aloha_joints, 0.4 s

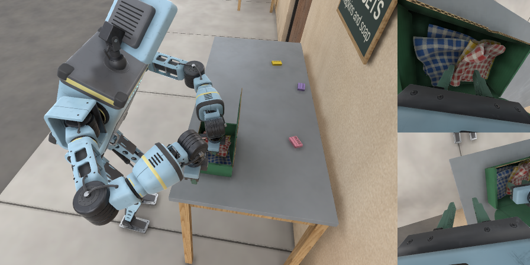R joints 119 60 -77 107 101 -95 48, 485 -290 188, 0 18 -98, -1 98 18, 40. L joints 117 -10 -100 60 88 -100 70, 525 -35 64, -1 34 -94, -2 94 34, 44. Torso joints 387. Base. Camera 601 -836 973, -13 69 -71, 98 18 0
[2.049, -0.170, -1.754, 1.044, 1.530, -1.738, 1.229, 0.40, 2.069, 1.048, -1.349, 1.859, 1.764, -1.656, 0.829, 0.37, 0.387, 0.000, 0.000, 0.000]

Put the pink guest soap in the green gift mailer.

[2.055, -0.187, -1.749, 1.018, 1.559, -1.692, 1.221, 0.40, 2.069, 1.048, -1.349, 1.860, 1.763, -1.655, 0.830, 0.37, 0.387, 0.000, 0.000, 0.000]
